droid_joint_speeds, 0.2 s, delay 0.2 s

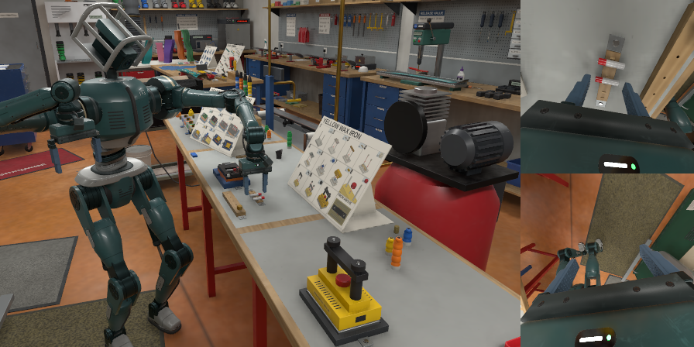R joints 109 75 -85 117 -74 108 -134, 358 -333 232, 0 0 -100, 0 -100 0, 110. L joints 91 27 -105 66 -83 78 7, 577 192 31, -1 1 -100, -51 -86 0, 58. Torso joints 392. Base. Camera 1484 -847 622, -61 71 -36, 76 65 -1

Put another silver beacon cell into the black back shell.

[0.00, 0.00, 0.00, 0.00, 0.00, 0.00, 0.00, 0.00, 0.00, 0.00, 0.00, 0.01, 0.00, 0.00, 0.01, 0.47, 0.000, 0.000, 0.000, 0.00]
